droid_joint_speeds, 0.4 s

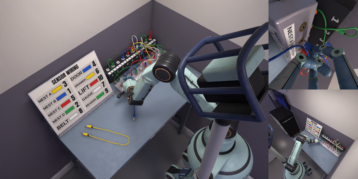R joints -18 44 111 -123 58 163, 608 20 71, 78 -48 -39, 34 -20 92, 13, tips 0 28 100, 6 4 142, -8 4 142. Torso joints 287. Base. Camera -89 673 1240, 41 -43 -80, -72 -70 0

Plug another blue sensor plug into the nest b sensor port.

[0.00, 0.05, -0.02, -0.02, 0.02, 0.03, 0.92, 0.000, 0.003, 0.000, 0.000, -0.002, 0.000, 0.000, -0.004, -0.001, 0.000, 0.000, 0.000, 0.000]
